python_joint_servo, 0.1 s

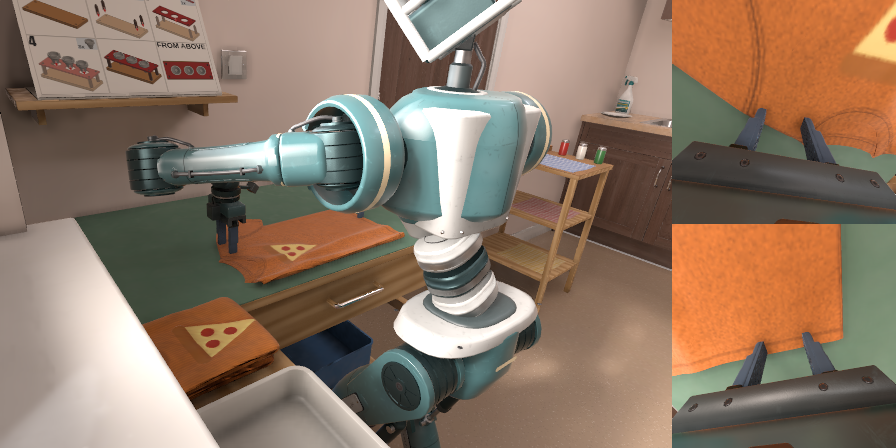R joints 77 40 -92 87 80 -78 -45, 502 -203 18, 0 0 -100, 100 6 0, 50. L joints 76 47 -94 95 79 -78 -38, 474 234 18, 0 1 -100, -100 -4 0, 50. Torso joints 354. Base. Camera -465 638 516, 72 -57 -39, -60 -80 7
right.servo_j([1.336, 0.691, -1.613, 1.521, 1.401, -1.369, -0.778])
right.gripper.move(0.050)
left.servo_j([1.334, 0.821, -1.632, 1.664, 1.377, -1.359, -0.658])
left.gripper.move(0.050)
torso.move(0.354)
base.move(0.000, 0.000, 0.000)

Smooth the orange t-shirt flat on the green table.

right.servo_j([1.329, 0.689, -1.615, 1.515, 1.396, -1.362, -0.780])
left.servo_j([1.327, 0.818, -1.634, 1.659, 1.371, -1.352, -0.659])
